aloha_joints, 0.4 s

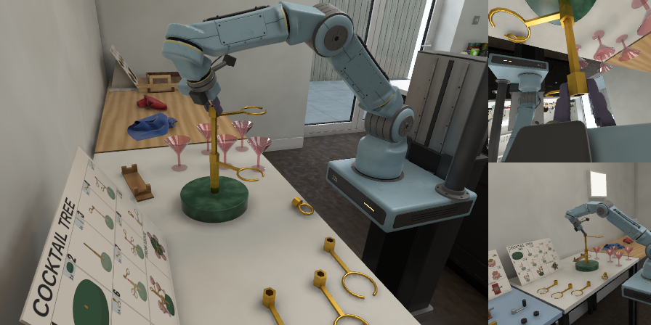R joints -15 45 -22 60 -53 129 -89, 605 -19 292, -44 -35 -83, 62 -78 -1, 24. Torso joints 515. Camera 797 760 524, -30 -85 -43, -95 31 3
[-0.254, 0.788, -0.383, 1.053, -0.930, 2.243, -1.560, 0.33, 0.515]

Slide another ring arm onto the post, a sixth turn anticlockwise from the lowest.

[-0.249, 0.823, -0.347, 1.163, -0.802, 2.026, -1.381, 0.00, 0.515]
